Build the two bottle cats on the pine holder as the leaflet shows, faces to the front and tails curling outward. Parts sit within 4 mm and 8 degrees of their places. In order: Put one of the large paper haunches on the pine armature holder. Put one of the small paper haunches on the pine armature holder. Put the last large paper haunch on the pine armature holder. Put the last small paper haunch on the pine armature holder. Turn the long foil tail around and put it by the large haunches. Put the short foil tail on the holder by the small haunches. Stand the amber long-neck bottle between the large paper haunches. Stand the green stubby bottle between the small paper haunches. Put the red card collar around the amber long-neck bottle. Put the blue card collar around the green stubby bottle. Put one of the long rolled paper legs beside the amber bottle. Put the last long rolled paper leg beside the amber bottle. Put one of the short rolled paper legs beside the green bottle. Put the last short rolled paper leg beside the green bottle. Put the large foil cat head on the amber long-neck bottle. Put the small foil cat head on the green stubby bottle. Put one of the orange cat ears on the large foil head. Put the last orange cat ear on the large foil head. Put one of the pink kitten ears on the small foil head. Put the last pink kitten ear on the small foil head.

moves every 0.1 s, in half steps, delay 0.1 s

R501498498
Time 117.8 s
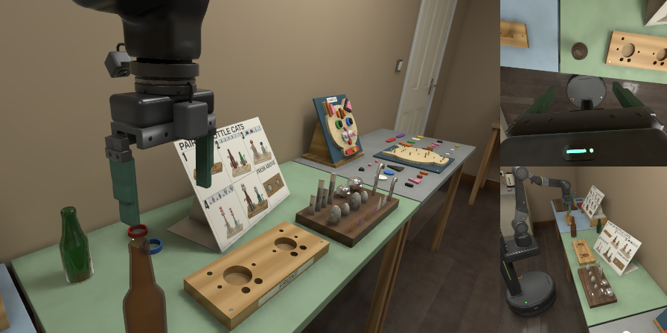C520 R477539332500600500553500585110e547449281

B503497500
B509489500
R501500503 B518477500
B527467499
B534459499
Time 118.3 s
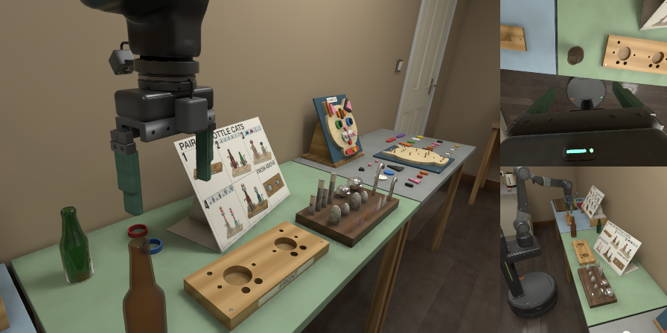C520 R476539346500600500553500585110e546449292

B538455499
B539453499
B537454499
B534459499
B528466499
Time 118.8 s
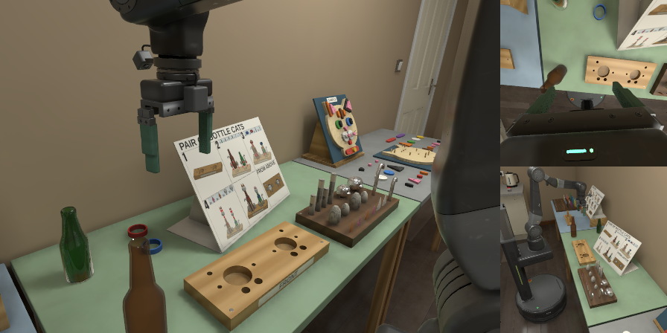C520 R472539377500600500554500584110e542449323

B520475500
B511486500
hold
hold
hold
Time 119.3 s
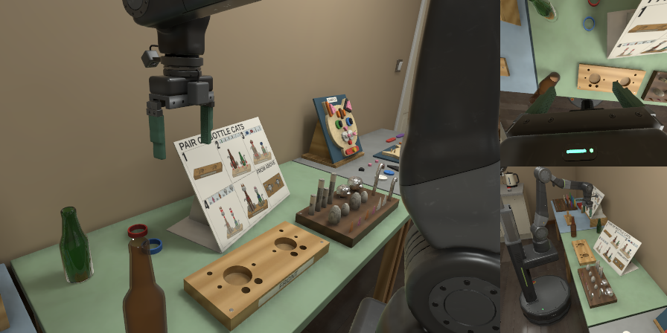C520 R471539383500600500553500584110e541449332

hold
hold
hold
hold
R501504498
R501516498e500518500
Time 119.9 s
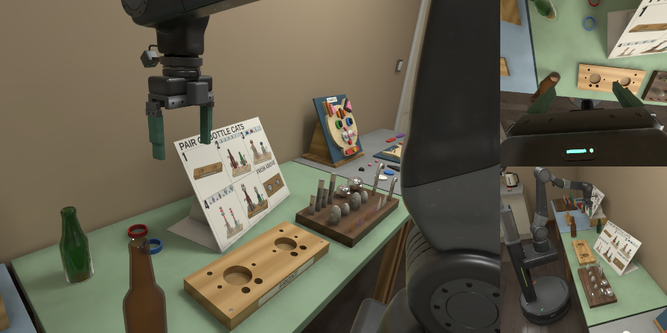C520 R471540383500600500554500584110e541449332

R503534499e500536500
R503544499e500546500
R500544500e500544500
R500540500e500542500
R501526498e503532499
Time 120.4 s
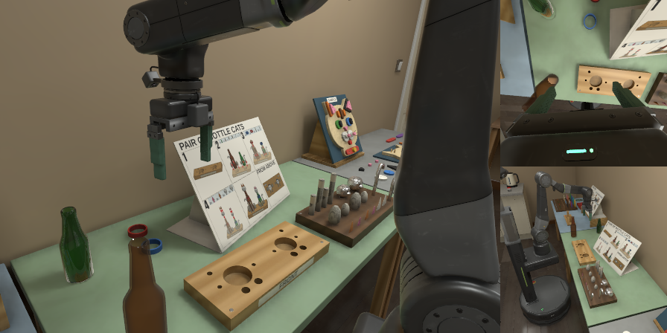C520 R471550383500600500554500584110e541459332

hold
hold
hold
hold
hold
R523508512500502500500
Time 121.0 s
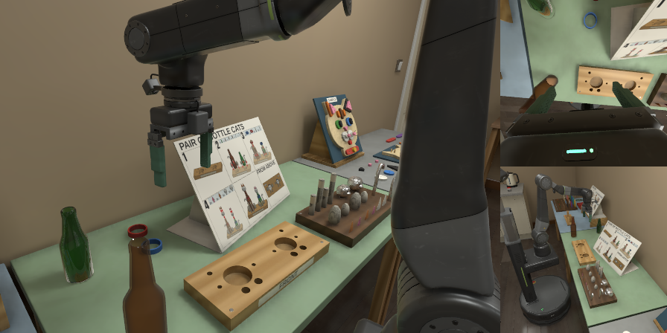C520 R471552383500600500554500584110e541461332

R547516526500506500500
R571522541500510500500
R586528548500510500500
R593532552500512500500
R592532553500512500460
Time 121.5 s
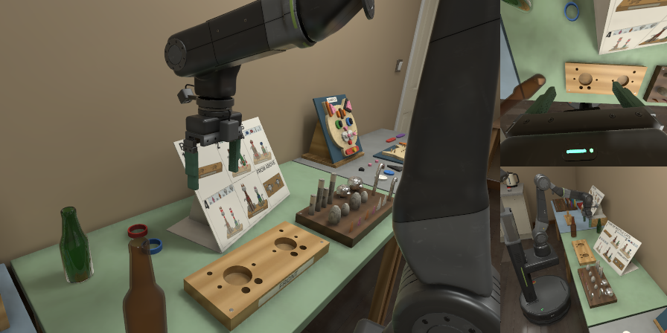C520 R491559396500600499561501579110e547460334

R592530553503512499460
R593530552503512499460
R593532552501512498460
R592532556501512498465
R592532556501512498500
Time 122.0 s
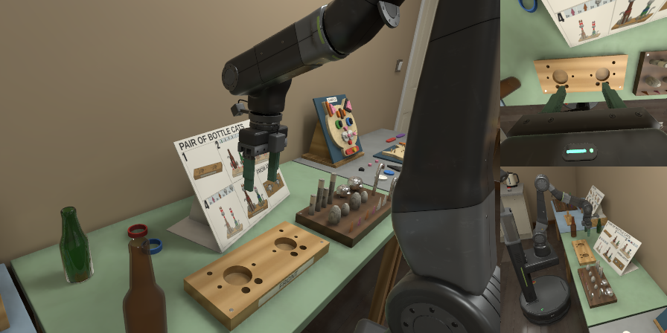C520 R513567409500600500569500573069e550461339

R591532555500514500500
R591534555500514500500
R591534555501512498500
R591534555501512498500
R591534555501512498500
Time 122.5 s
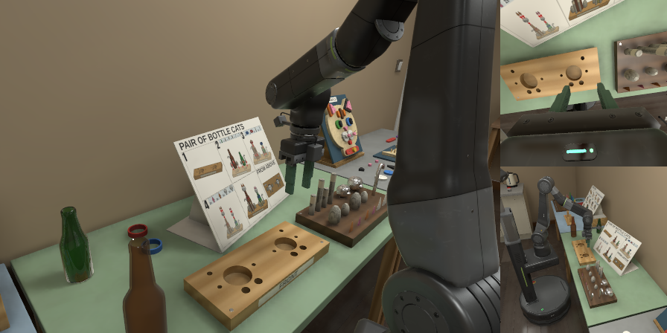C520 R540577425499600499578501563052e552463351

R588538556503512499500
R586540555501512498500
R579540551501512498500
R570540543501512498500
R556544534501510498500
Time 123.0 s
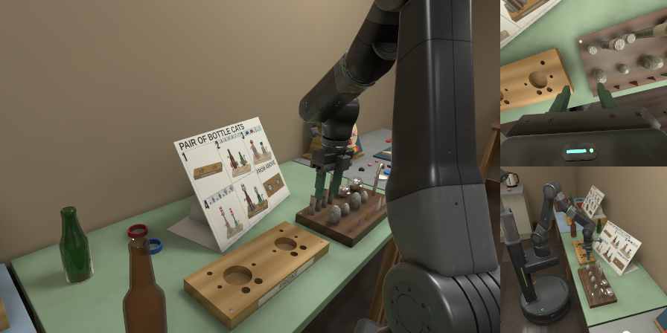C520 R559587438499600499584501555052e556469367

R543548526501508498500
R522556514
R508562502
R501554498
R499542497
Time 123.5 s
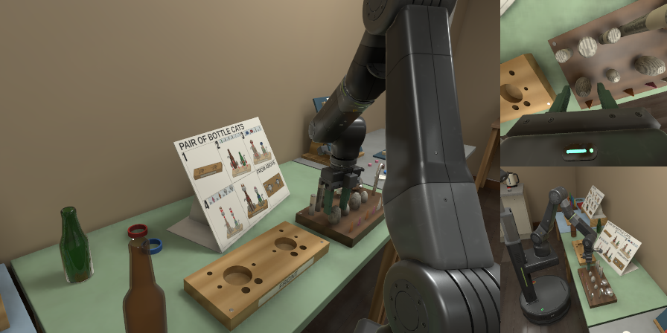C520 R565601442500600500585500552052e557475379

R499526497
R498512499
hold
R501500498
hold
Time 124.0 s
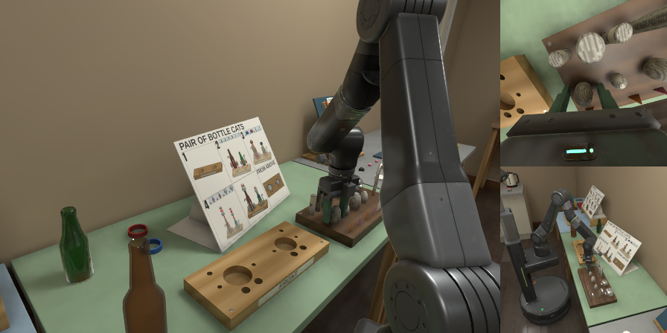C520 R565605442500600500585500552052e556477381

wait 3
R499498497
hold
R498498496
R499498497
hold
hold
R499498497500500500477
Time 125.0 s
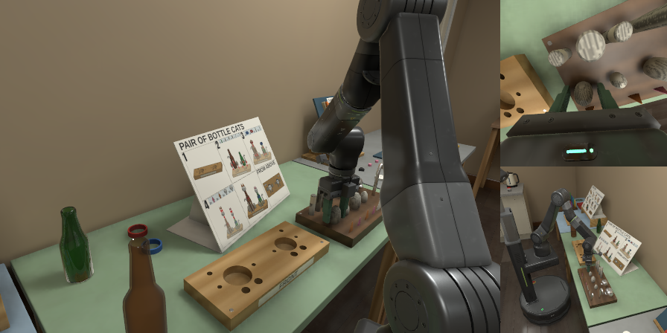C520 R565605441500600500586500552052e556477381

hold
hold
hold
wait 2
R501494498500500500495
R501488498
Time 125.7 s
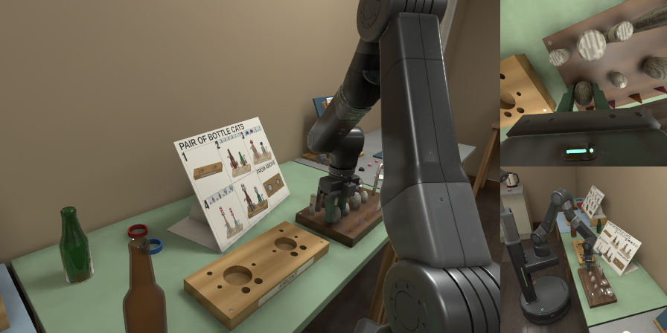C520 R565605441500600500585500552032e556476381

R501474498
R498460499
R489456491
R473464474
R455472459
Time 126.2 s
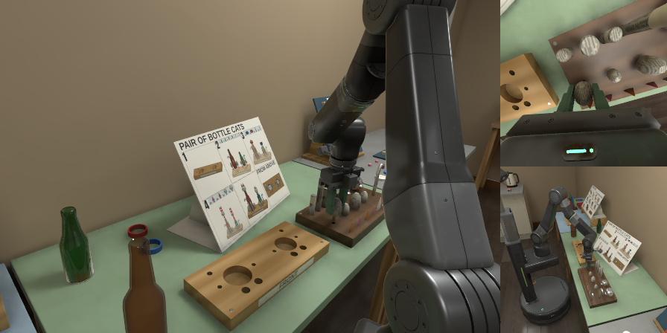C520 R563597440500600500586500552032e556472374

R442478446
R432484438
R427488432
R422492429
R418494427
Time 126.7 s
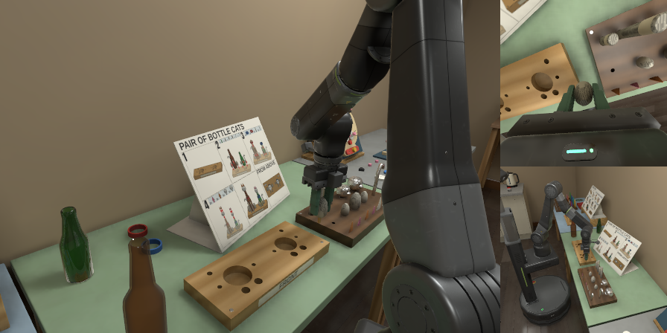C520 R546593425500600500586500552032e550466360

R416494426
R416494426
R418496427
R418496427
R416496426
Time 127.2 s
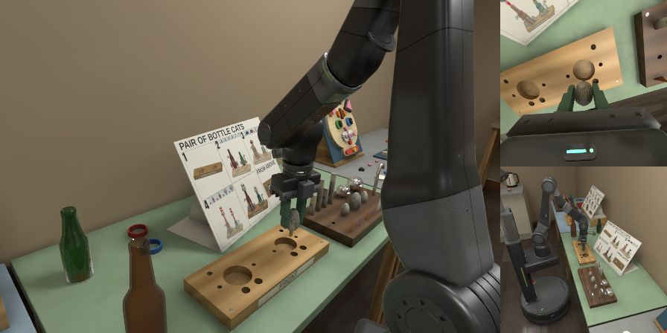C520 R522591403500600500586499552032e545463347

R416496426
R418494427
R418496427
R422500429
R426502434
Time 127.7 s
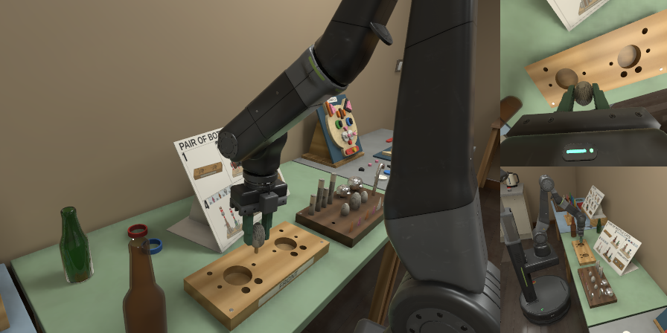C520 R501591384500600500585499552032e540462337

R434506443
R445512452
R463518468
R483524485
R498526496
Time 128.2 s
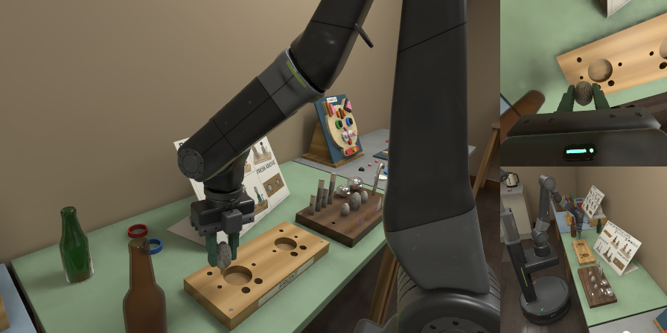C520 R489595373500600500586500552032e533464335

R500520500
R502512501
R502506501
hold
R501500498
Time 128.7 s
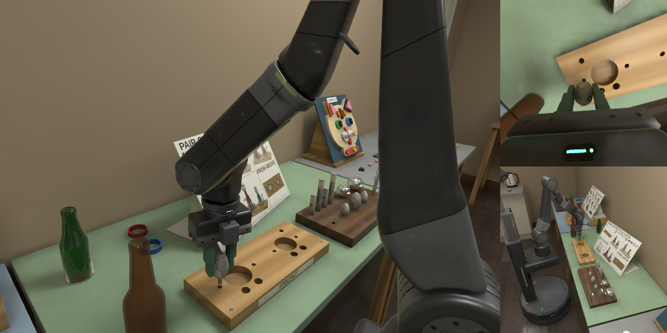C520 R489598373500600500586500552032e530465337

R501500498
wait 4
R502500501
hold
hold
hold
R502506501498500499500
R502512504497500498500
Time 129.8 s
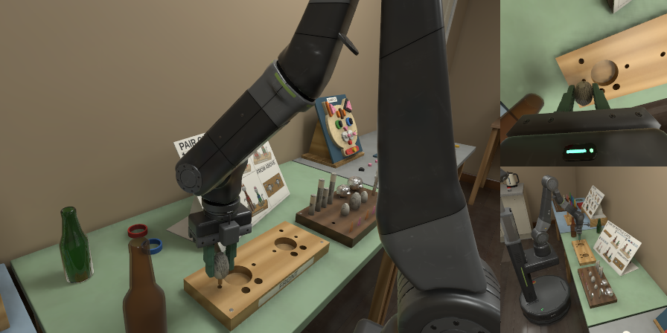C520 R489599373500600499585500552032e529465337

R501514503
R500514500
R501518498
R502524501
R502520501
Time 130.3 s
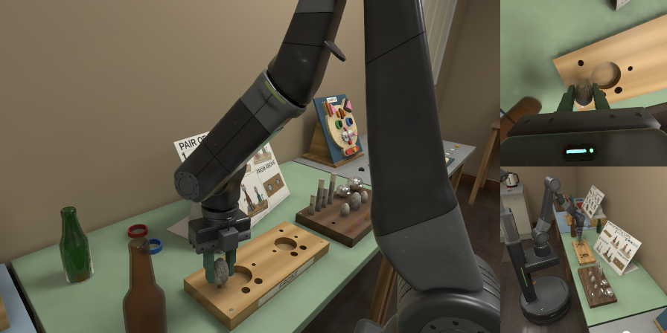C520 R489604374501600498586500552033e525467340

R503512499
R503506499
hold
hold
R503500499500500500515
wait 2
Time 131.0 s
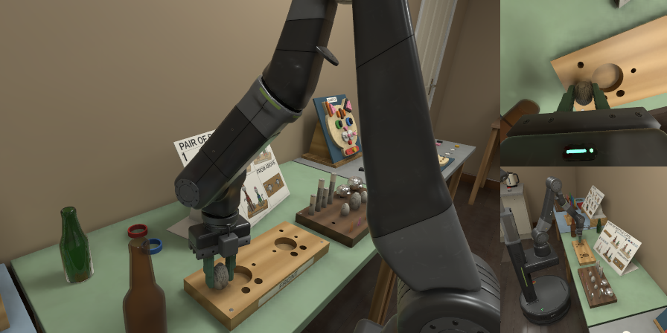C520 R489605374500600498585501552041e524468340

hold
hold
hold
R500494500
R500488500
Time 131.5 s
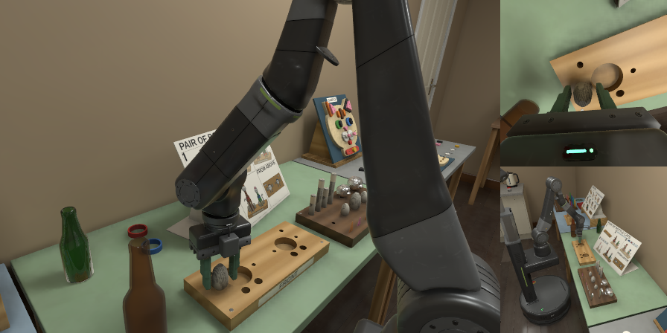C520 R489605374501600498586500552047e524468340

R501478498
R501468498
R500456500
R502448501
R511448509
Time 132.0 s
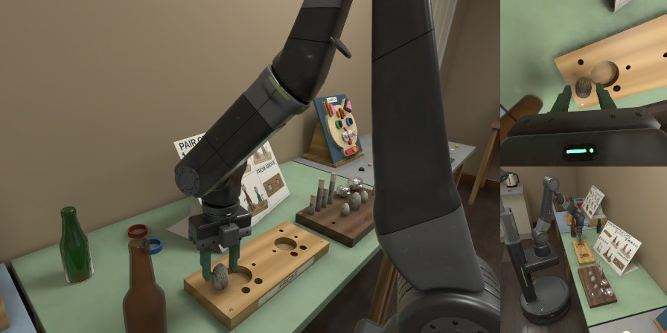C520 R489597374500600498585501552047e532464337

R528456524
R548466541
R566476557
R577486566
R580492572
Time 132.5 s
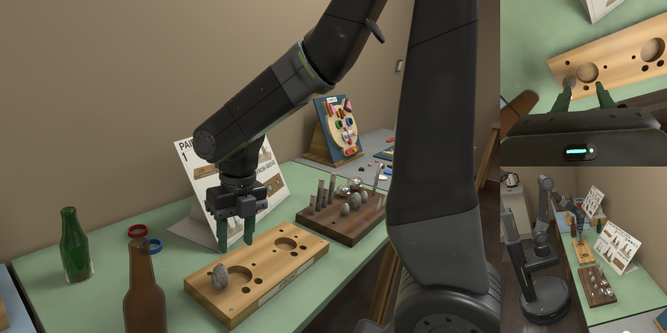C520 R502587386500600498585501552047e542462337

R582496573503500499494
R584498574
R585500573
R584502574
R584504574
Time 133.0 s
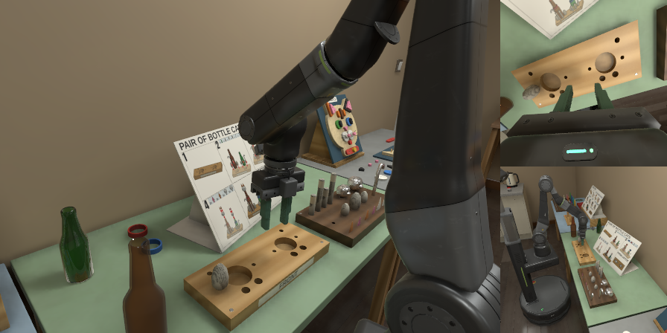C520 R524587405500600498585501552041e547462346

R584504574
R584504574
R584504574
R584506574503500499500
R584506574
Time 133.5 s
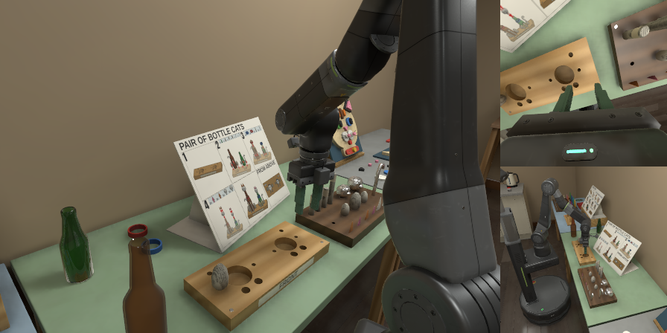C520 R544588424500600499585501552041e552466359

R582508573
R582510573
R581514570
R579516569
R570522562
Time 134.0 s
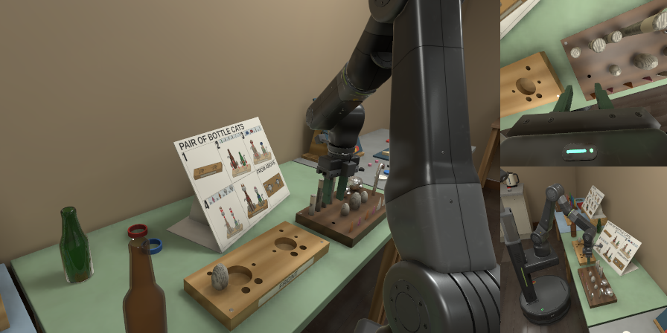C520 R566591443500600499585501552041e559473375

R557530549
R537538532
R515546514
R502544501
R499538497
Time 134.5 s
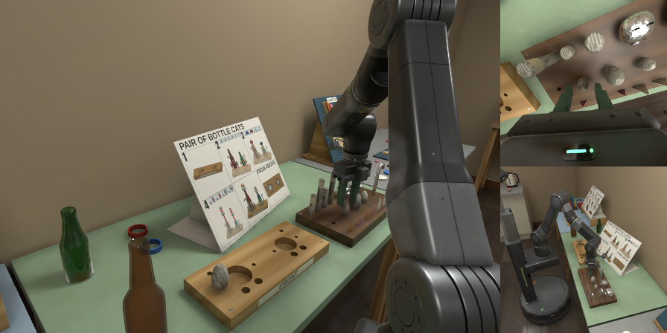C520 R576601453500600499585501552041e562480387

R499526497502500501500
R499514497
R498504499
hold
hold
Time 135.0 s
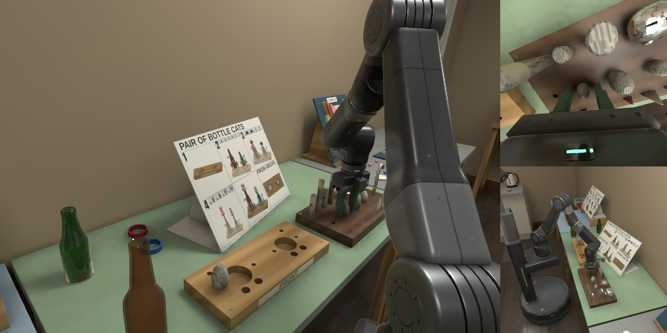C520 R576606453499600500585501552041e562482389

R501500498
hold
R501498498500500500478
hold
hold
hold
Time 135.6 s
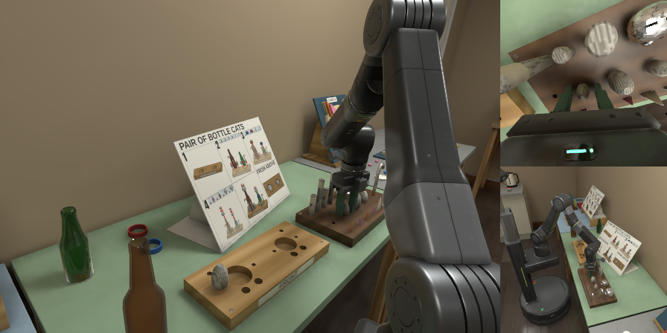C520 R576606453499600500585501552024e562482389

hold
hold
R499494497500500500495
R499486497
R499474497
R498462499
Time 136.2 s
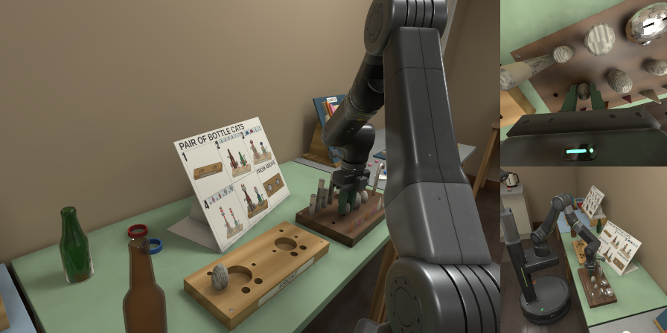C520 R576603453500600500585500552023e562481387

R488454488
R468454471
R445460452
R425474438
R416486430
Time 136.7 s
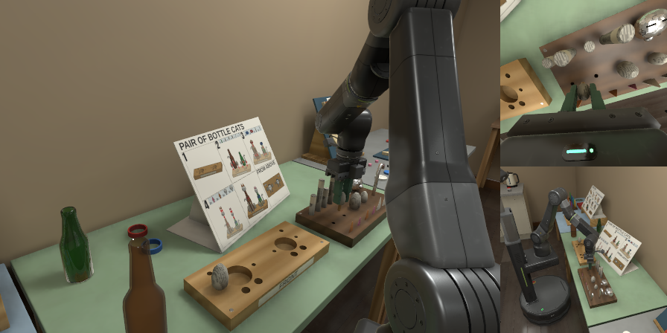C520 R563593442500600500585500552023e558473375

R414492426
R414492426
R415492427
R415494427
R414494426
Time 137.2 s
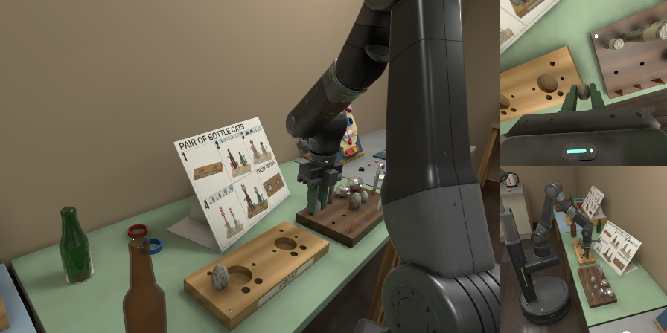C520 R543592425500600500585500552023e549467360

R413494428
R413496428
R421504433
R436514444
R456524464
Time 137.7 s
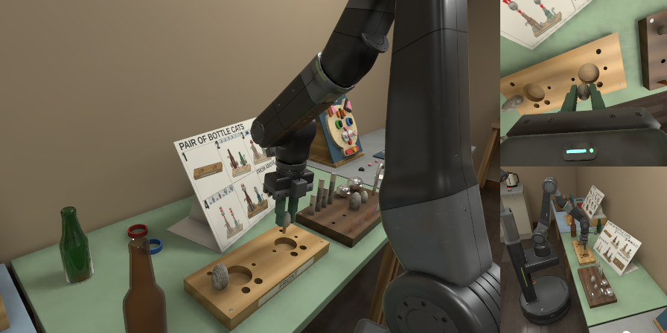C520 R521593406500600500585500552023e543464350

R480530483
R496528495497500501500
R500520500499500502500
R502512501
R501506498
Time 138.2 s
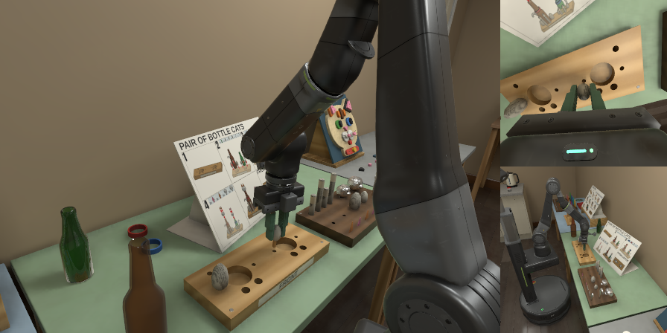C520 R519599405499600499585501552023e539466353

R500502500
hold
hold
hold
R501504498502500497500
R501510498504500493500
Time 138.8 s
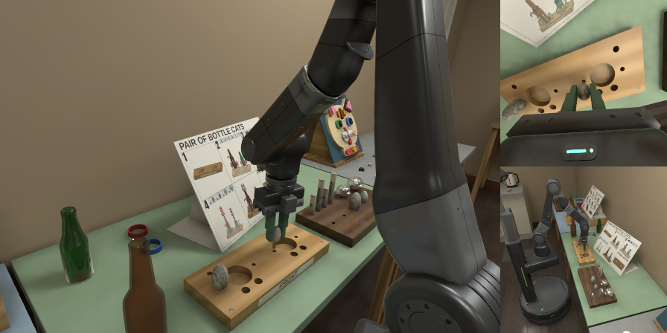C520 R519599405500600500585500552023e539466354

R499514497
R501516498
R501520498
R501522498
R501518498
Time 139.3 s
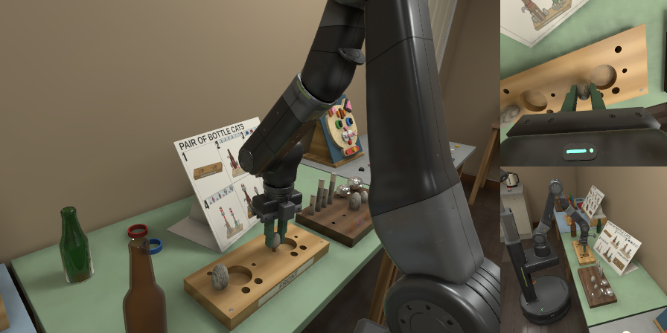C520 R519605405502600501585498552023e535468357

R500510500
R501504498
hold
hold
R500498500
hold
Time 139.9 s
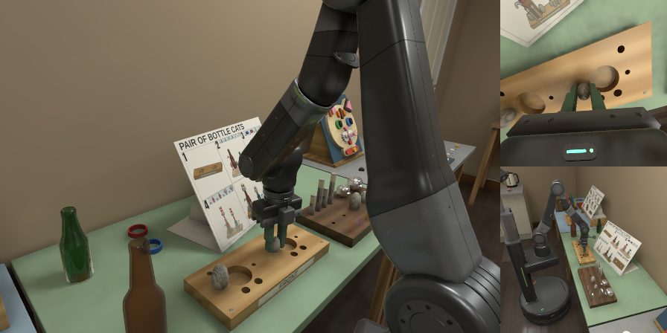C520 R519606405502600501585498552023e535469358

hold
R501500498500500500515
hold
hold
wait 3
R500492500
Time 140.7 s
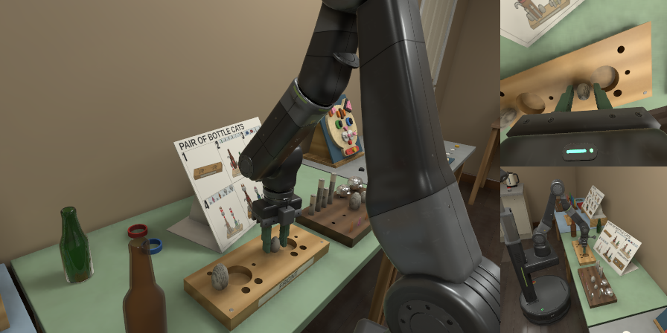C520 R519606405502600501585498552038e534469358

R501480498
R501466498
R499452497
R510448506
R529454522
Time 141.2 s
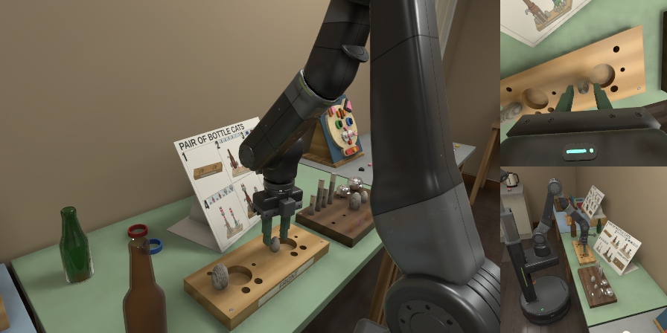C520 R520597406502600501585498552038e540465352

R546464540
R560472551
R570478559500500500500
R578484564
R581486568500500500514
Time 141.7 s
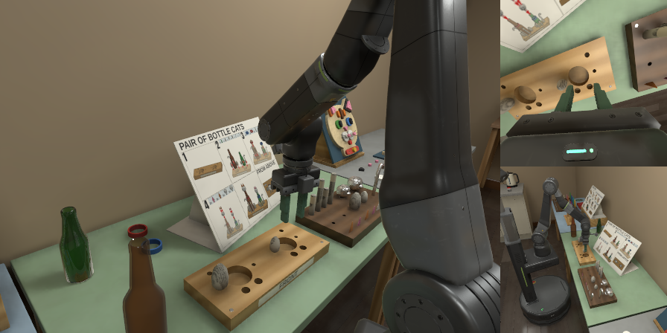C520 R534590418501600501585499552038e548465356

R583488572
R583492572
R584492570500500500500
R584494570
R584496570
